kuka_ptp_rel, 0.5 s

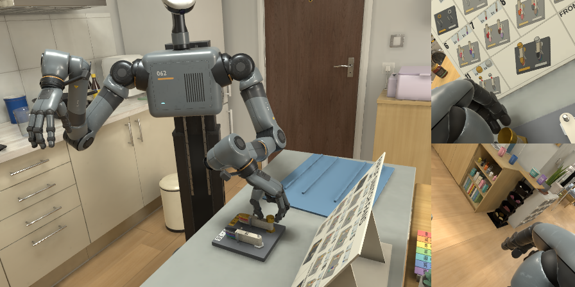R joints 19 38 9 138 41 -115 29, 481 -302 324, 0 1 -100, 100 0 0, 96, tips 17 -13 122, 29 106 123, 6 107 125, -18 107 121. L joints 12 23 -26 105 -11 -113 99, 509 287 66, 1 0 -100, -21 -98 0, 30, tips 17 -24 123, 26 -70 124, 6 -70 125, -13 -40 66. Torso joints 706. Base. Camera 1338 241 596, -93 -10 -34, -8 99 -7

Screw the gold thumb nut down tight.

R: PTP_REL {A1 -0.01, A2 0.00, A3 0.03, A4 -0.08, A5 0.00, A6 0.05, A7 -0.06}
L: PTP_REL {A1 0.34, A2 0.01, A3 0.15, A4 -0.53, A5 0.15, A6 0.23, A7 -0.11}
L: GRIP(21.6)
L: SET_thumb({thumb_x -0.1, thumb_y -4.0, thumb_z 0.0})
L: SET_index({index_x 0.3, index_y 4.1, index_z 0.0})
L: SET_middle({middle_x 0.0, middle_y 5.2, middle_z 0.0})
